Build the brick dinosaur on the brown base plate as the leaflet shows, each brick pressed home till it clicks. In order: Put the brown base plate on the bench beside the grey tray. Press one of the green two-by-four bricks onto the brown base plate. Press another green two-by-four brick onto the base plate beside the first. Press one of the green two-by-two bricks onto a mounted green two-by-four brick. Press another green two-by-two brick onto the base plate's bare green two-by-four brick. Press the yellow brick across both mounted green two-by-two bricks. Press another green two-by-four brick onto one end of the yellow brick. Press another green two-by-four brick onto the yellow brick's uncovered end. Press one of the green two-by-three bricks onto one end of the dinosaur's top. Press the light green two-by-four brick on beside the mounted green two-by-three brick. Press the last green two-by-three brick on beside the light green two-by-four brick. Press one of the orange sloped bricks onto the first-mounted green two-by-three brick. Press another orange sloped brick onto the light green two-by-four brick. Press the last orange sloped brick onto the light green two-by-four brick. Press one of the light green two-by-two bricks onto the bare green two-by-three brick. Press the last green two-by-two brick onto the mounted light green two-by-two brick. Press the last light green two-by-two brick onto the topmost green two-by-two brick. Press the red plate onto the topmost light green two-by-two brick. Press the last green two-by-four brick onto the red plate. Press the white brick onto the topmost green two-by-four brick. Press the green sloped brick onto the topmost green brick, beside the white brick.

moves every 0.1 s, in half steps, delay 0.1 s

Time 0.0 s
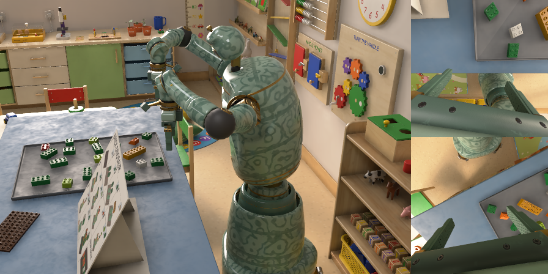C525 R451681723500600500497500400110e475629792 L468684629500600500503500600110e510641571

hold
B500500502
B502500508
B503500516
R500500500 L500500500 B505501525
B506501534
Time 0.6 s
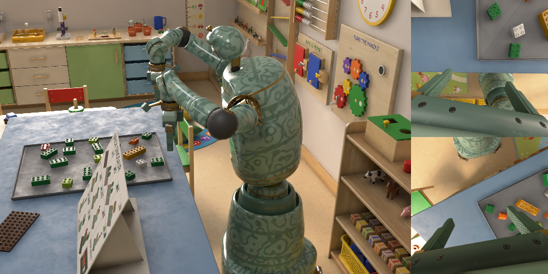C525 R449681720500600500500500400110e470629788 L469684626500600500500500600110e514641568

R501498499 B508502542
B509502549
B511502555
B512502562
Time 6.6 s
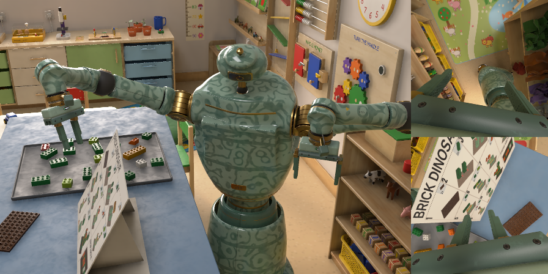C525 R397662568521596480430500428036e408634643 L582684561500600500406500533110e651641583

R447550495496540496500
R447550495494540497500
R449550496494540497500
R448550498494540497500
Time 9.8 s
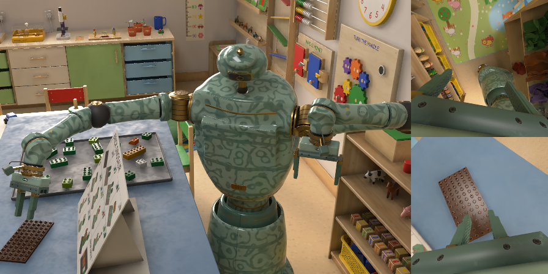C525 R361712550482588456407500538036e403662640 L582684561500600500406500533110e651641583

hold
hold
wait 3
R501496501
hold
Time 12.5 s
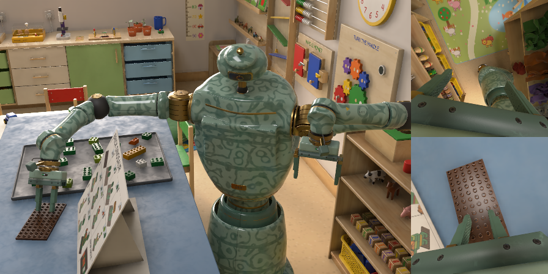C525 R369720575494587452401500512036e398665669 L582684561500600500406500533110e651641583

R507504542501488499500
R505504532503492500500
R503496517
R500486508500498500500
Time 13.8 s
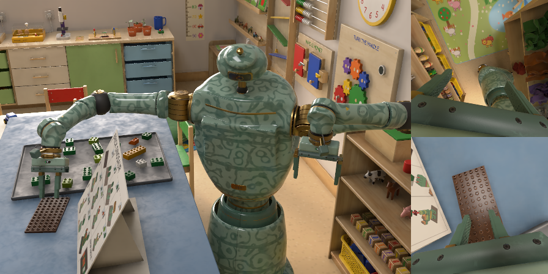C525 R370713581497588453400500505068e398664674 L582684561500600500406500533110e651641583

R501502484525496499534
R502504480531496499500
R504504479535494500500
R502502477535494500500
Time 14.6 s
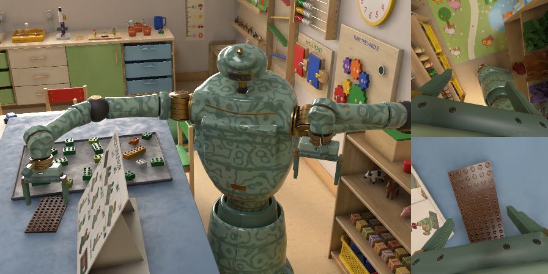C525 R371714574500600493400500498110e403658641 L582684561500600499406500533110e651641583

hold
hold
hold
R500500500500498500500
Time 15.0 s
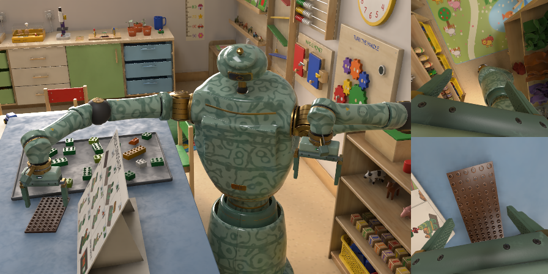C525 R371714573500600500400500498110e405657637 L582684561500600499406500533110e651641583

hold
hold
R500512503
R500524500
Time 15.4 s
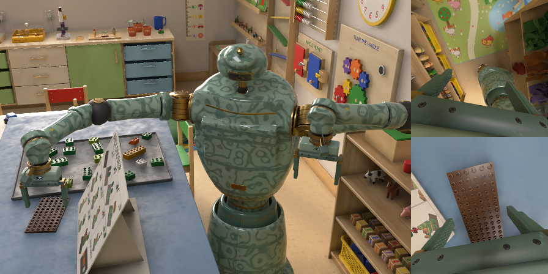C525 R371715572500600500400500497110e405658637 L582684561500600500406500533110e651641583

R500532500
R500528500
R501524501
R501518501
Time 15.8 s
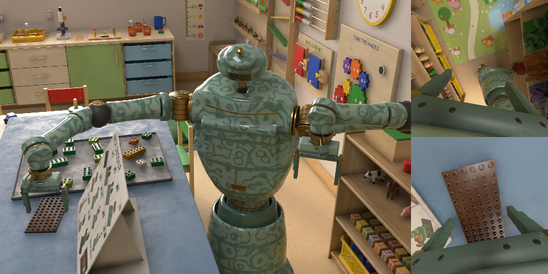C525 R371721572500600500400500497110e405661637 L582684561500600500406500533110e651641583

R500510500
hold
hold
R500498503500500500460
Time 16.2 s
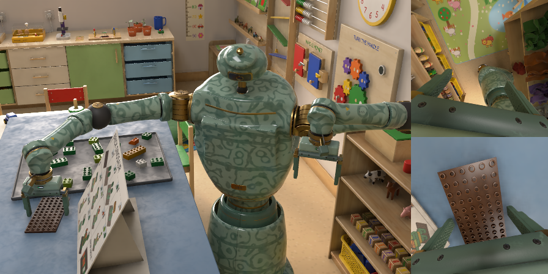C525 R371723572500600500400500497110e405661637 L582684561500600500406500533110e651641583

R500498503500500500460
R501498501500500500460
R500500500500500500490
R501496501500500500490
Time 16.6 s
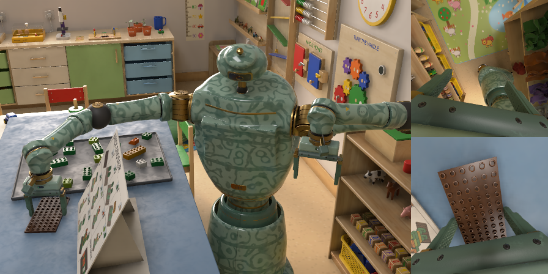C525 R371723573500600500400500497095e405661637 L582684561500600500406500533110e651641583

R500474506500500500490
R499452513500502500500
R499446545500508500500
R497454579500516500500
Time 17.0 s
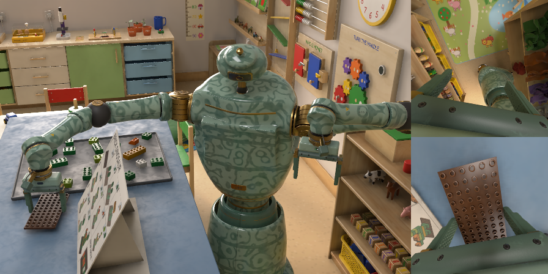C525 R371717574500600500400500498095e403658642 L582684561500600500406500533110e651641583

R495468605500520500500
R494478615501520499500
R496488619501520499500
R496492619501520499500
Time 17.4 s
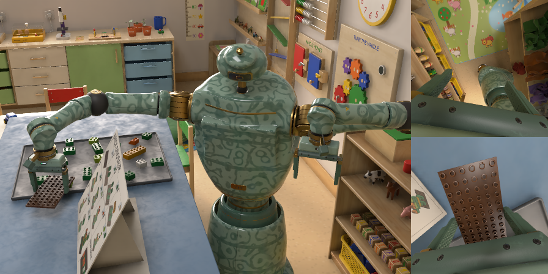C525 R369711595499600500401499512095e398658666 L582684561500600500406500533110e651641583

R496496619501522499500
R496496619501522499500
R496498619501520499500
R494498618501520499500
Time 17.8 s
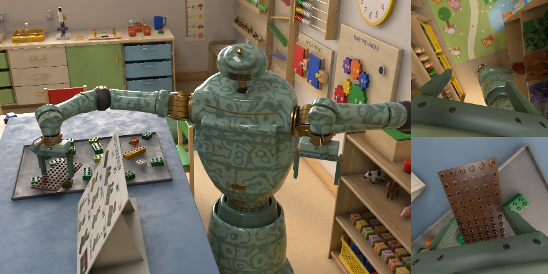C525 R368709620499600500404499527095e401664688 L582684561500600500406500533110e651641583

R493498619501522499500e531542584
R494498618501522499500e535542577
R494500618501520499500e539530578
R496500619500520500500e545504578 Le501496501
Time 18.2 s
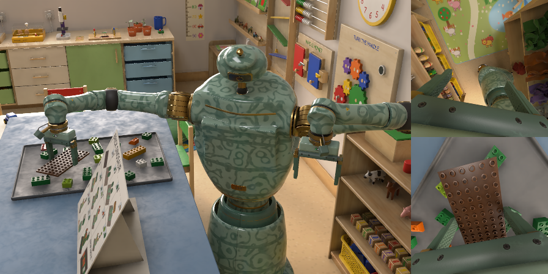C525 R367709644500600500409500541095e408672705 L582684561500600500406500533110e651640584

R493500622500522500500e548490575
R493500619503522500500
R493500616503520500500
R494500618500520500500
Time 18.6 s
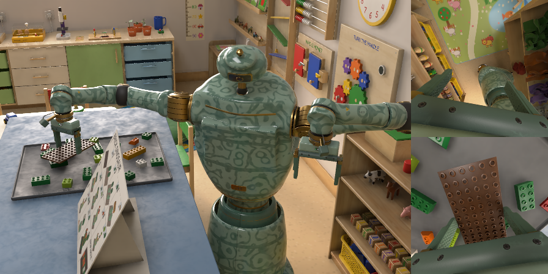C525 R365709668500600500416500554095e418670719 L582684561500600500406500533110e650641583

R494500618500522500500
R493502616500522500500
R493504616500520500500
R494504618500520500500
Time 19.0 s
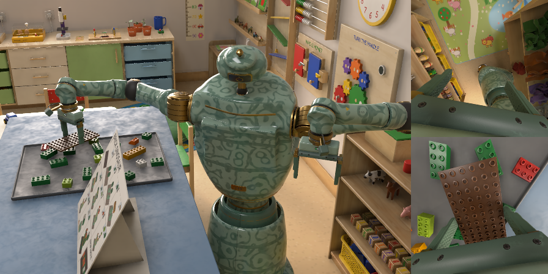C525 R364710693500600500425500566095e428669729 L582684561500600500406500533110e650641583

R494504618501520501500e531494526
R494506615501522501500e525500520
R494512615500522500500e517502514
R493516613500520500500e510502507
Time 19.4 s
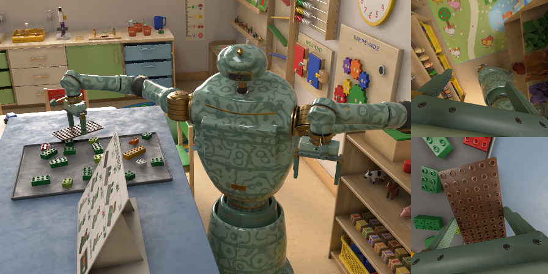C525 R363711717500600499436500577095e433668733 L582684562500600499406500533110e651641583

R494526601503518500500
R496536584503516500500
R496542551501510501500
R496542521
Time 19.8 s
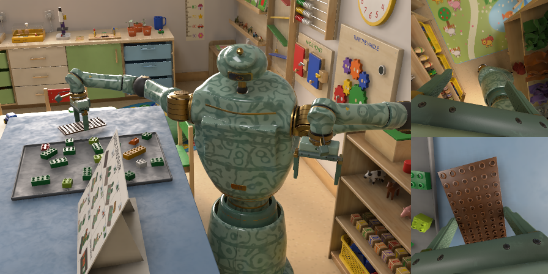C525 R362717737500600500446500584095e434670733 L582684562500600500406500533110e651641583

R499534504
R500524500
R501514499
hold
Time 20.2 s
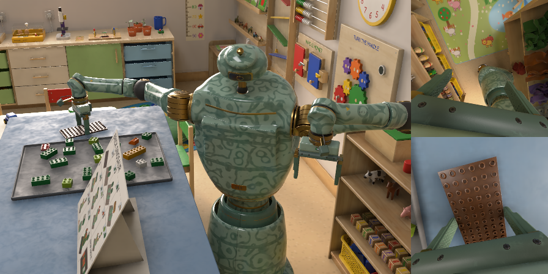C525 R361721739499600500447499585095e434672733 L582684561500600500406500533110e651641583

hold
R499502501
hold
hold
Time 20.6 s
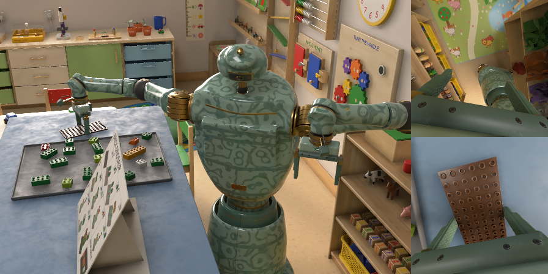C525 R361721739499600500447499585095e434672733 L582684561500600500406500533110e651641583

hold
R500500500500500500500
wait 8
R501500501500500500514
hold
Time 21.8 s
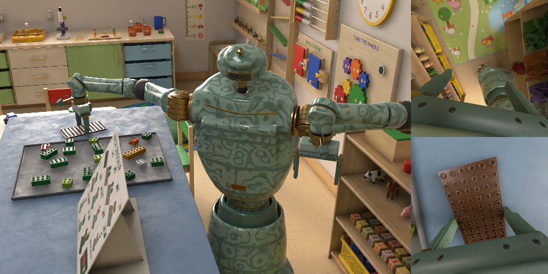C525 R361721739499600500447499585095e434672733 L582684561500600500406500533110e651641583

hold
hold
R500494500
R500480497499500499500
R499466483499502499460
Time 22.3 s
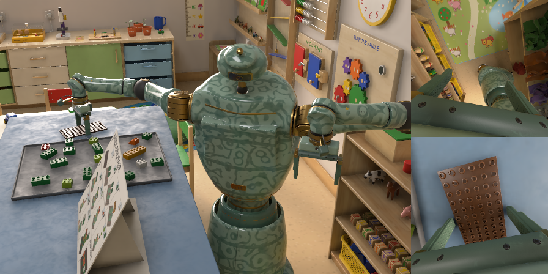C525 R361721739499600500447499585109e434671733 L582684561500600500406500533110e651641583

R496462458501504499460
R493464431501506499460
R491468410500506500475e483496489
R489476397500508500500e477504484
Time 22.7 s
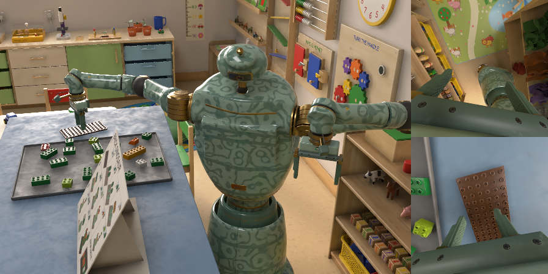C525 R360713728500600501450499586046e432667732 L582684561500600499406500533110e651641583

R488484390499508499500e469506477
R489490391499508499500e465506473
R489494391499508499500e464508469
R488494390500508500500e458500463
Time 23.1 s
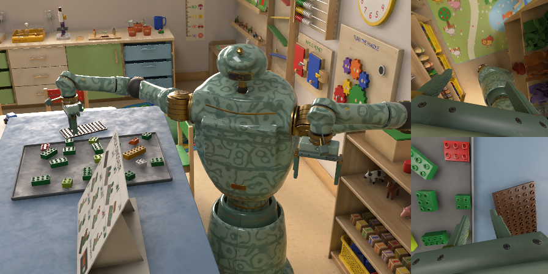C525 R358710706500600500455500589044e425669727 L582684561500600500406500533110e650641583

R488494390500508500500e458490460
R489496391500508500500e455490455
R489498391499508499500e454498449
R488498390500506500500e453500442
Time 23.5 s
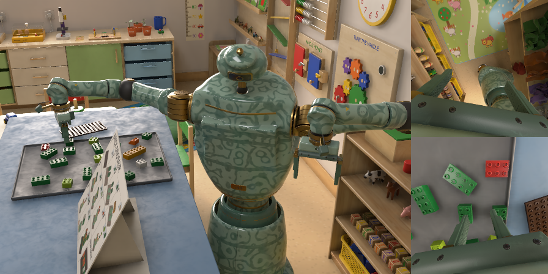C525 R355710683500600501460499592044e416667717 L582684561500600499406500533110e651641583

R488498390500506500500e454498438
R488500390500508500500e458498434
R488502390499508501500e459496429
R488504390499508501500
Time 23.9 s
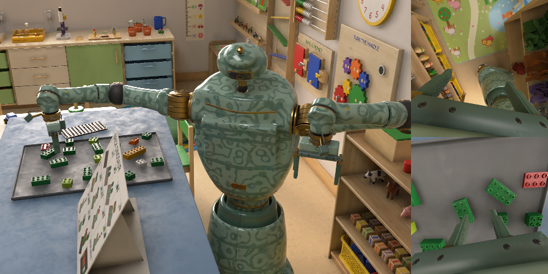C525 R353710659500600501465499594044e407667703 L582684562500600500406500533110e651641583

R488502390499508501500
R489504394500508500500
R490504400500508500500
R490504411500506500500
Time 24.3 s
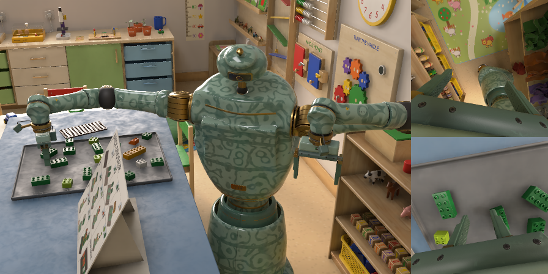C525 R350712637500600501471499596044e400664686 L582684561500600499406500533110e651641583

R492504430499504501500
R496504452497504500500
R498500479
hold
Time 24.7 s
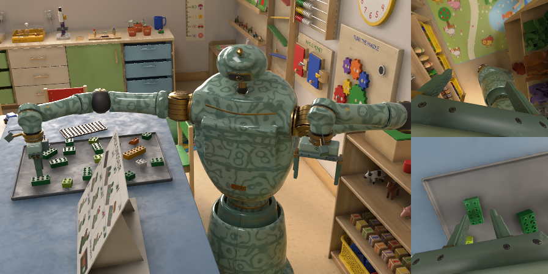C525 R349713623500600500474500597044e399663676 L582684561500600500406500533110e651641583

hold
hold
R504502496500498500500
R505506491500496500500
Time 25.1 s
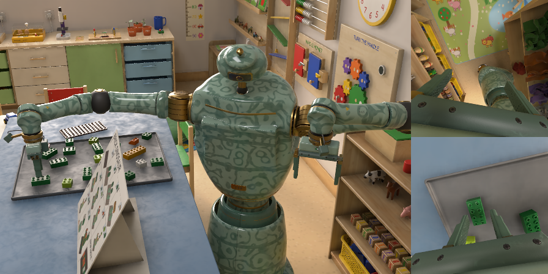C525 R349713623500600500474500597044e399663676 L582684561500600500406500533110e651641583

R504516493
R501526499
R500528503
R500524503
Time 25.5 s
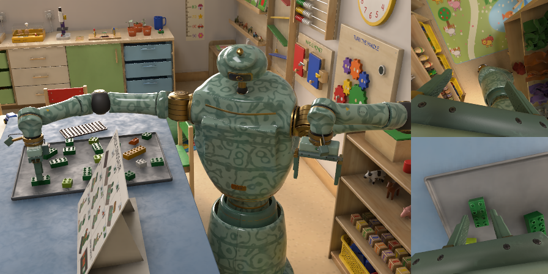C525 R350717622500600500472500596044e399664676 L582684561500600500406500533110e651641583

R500514500
hold
hold
R501498501500500500460
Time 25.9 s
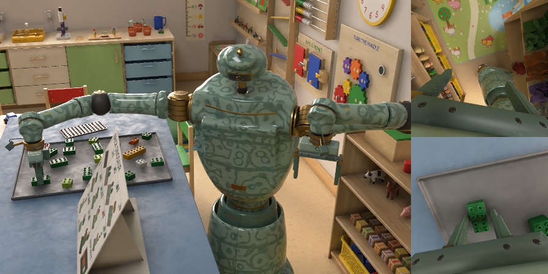C525 R350720622500600500472500596044e399664676 L582684561500600500406500533110e651641583

R501498501500500500460
R501500501500500500469
hold
R499496501
R499478501
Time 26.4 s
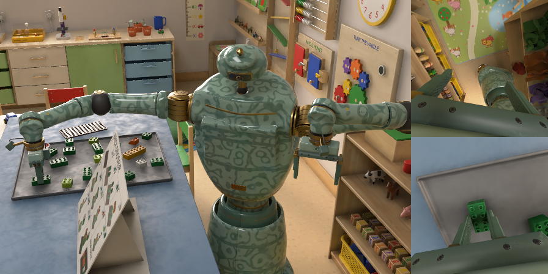C525 R350719622500600500472500596031e399664676 L582684561500600500406500533110e651641583

R500458500
R503450500
R501456501
R501474501
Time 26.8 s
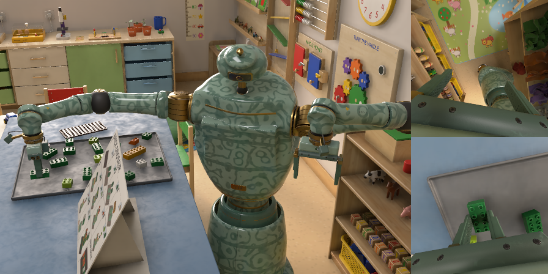C525 R350711622500600500472500596031e399663676 L582684561500600500406500533110e651641583

hold
hold
hold
R504498525500508500500
R507496551500516500500
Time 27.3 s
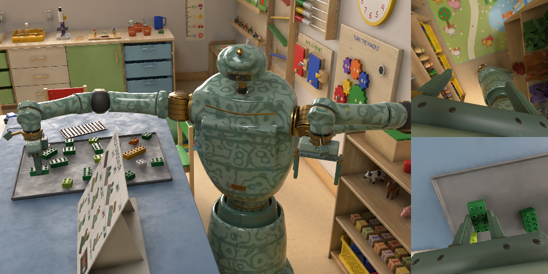C525 R350710622500600500473500596031e399663677 L582684561500600500406500533110e651641583

R513494580500524500500
R516494597500528500500
R518494607500532500500
R518496610501532499500e530520585
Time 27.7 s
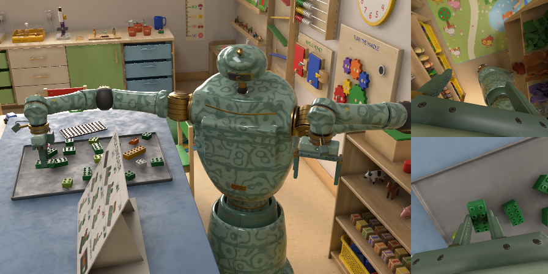C525 R352709639499600500490500600031e403665694 L582684561500600500406500533110e651641583

R516496608501532499500e534526578
R518498607500532497500
R519500608500534497500
R518502610501534499500e543496568
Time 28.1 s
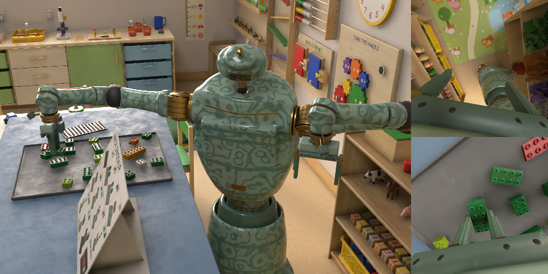C525 R356708662500600500514500599031e411669710 L582684561500600500406500533110e651641583

R516500608501532499500e550490566
R516500608501532499500e549490559
R518502607500534500500e549500554
R516502606500534500500e548502548
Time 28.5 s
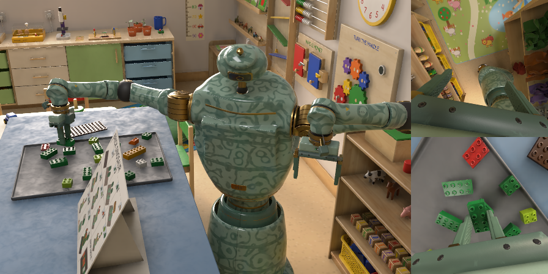C525 R359708684500600500537500593031e421668723 L582684561500600500406500533110e651641584

R516506608500532500500e548504542
R515506607501532499500e544504535
R516508606501532499500
R518510607500532500500
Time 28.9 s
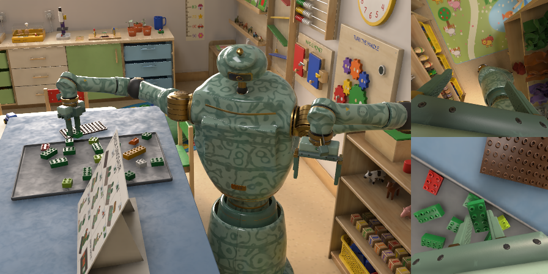C525 R362709707500600500558500581031e431669731 L582684561500600500406500533110e651641583

R518514607500532500500
R516516606501534499500e532508519
R515518599503532500500e523514513
R513520589501528501500
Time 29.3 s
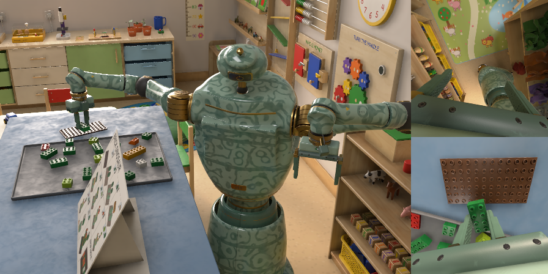C525 R366712729501600500576500565031e438670736 L582684561500600500406500533110e651641583

R511518573500522500500
R507516554500516500500
R504508528
R502502510501504501500
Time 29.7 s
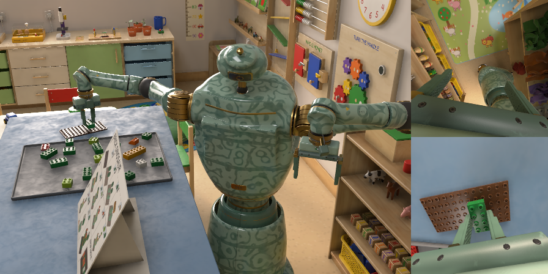C525 R368715743500600500584500554031e440671737 L582684562500600500406500533110e651641583

hold
hold
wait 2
R499500499
hold
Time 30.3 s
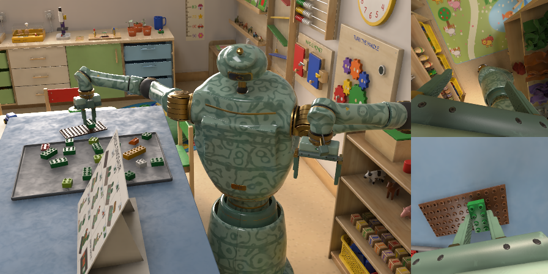C525 R368715743500600500585500553031e440672737 L582684561500600499406500533110e651641583

hold
hold
R500504500
R499510501501498501500
R500510500
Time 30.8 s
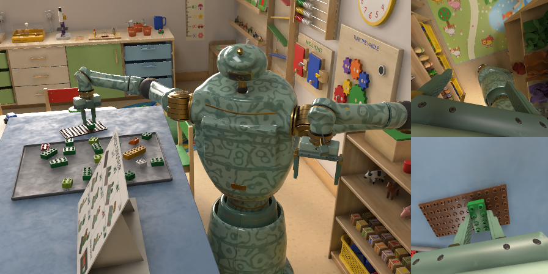C525 R368716743499600500585500553031e440672737 L582684561500600500406500533110e651641583

R501506499
R503502500
R502506504
R500514503
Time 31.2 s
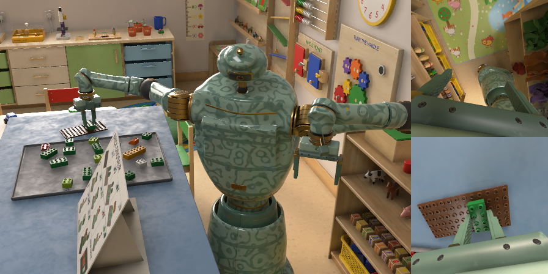C525 R368717743499600501585500553031e440673737 L582684561500600500406500533110e651641583

R499526501
R499536501
R499540501e503512500
R499532501
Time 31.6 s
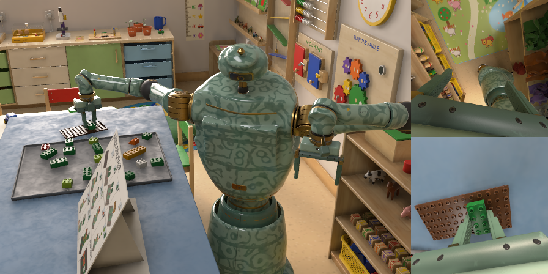C525 R368719743499600502585500553031e440673737 L582684561500600500406500533110e651641583

R499524501
R499510501
R499496501
R499492501499500501500
